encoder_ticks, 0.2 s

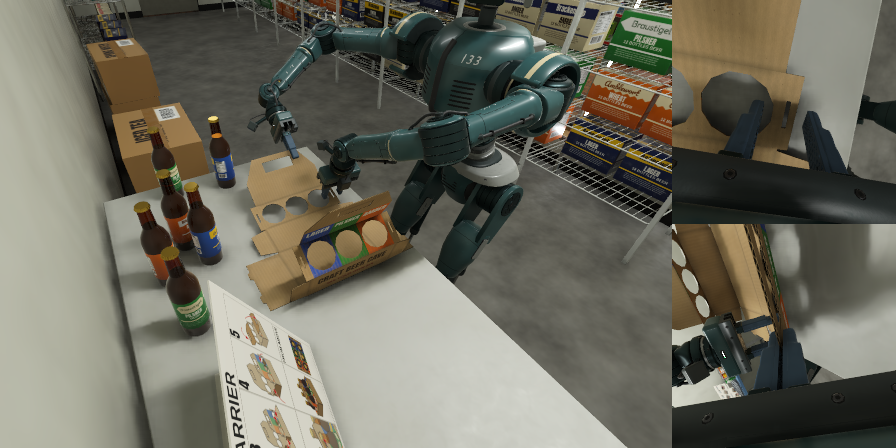R joints 83 66 -106 89 -34 58 -4, 455 -241 914, 0 79 -61, -1 -61 -79, 1. L joints 89 6 -116 91 -88 40 -10, 400 -107 840, -1 -40 -92, -100 4 -1, 40. Torso joints 403. Base. Camera 866 687 1507, -39 -65 -65, -86 51 1
2991,2794,846,3064,1656,2702,2005,1,3061,2113,725,3079,1051,2508,1940,40,403,0,0,2048

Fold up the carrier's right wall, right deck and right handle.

2994,2793,845,3065,1653,2702,2010,0,3102,2150,726,3140,1039,2515,2009,43,403,0,0,2048
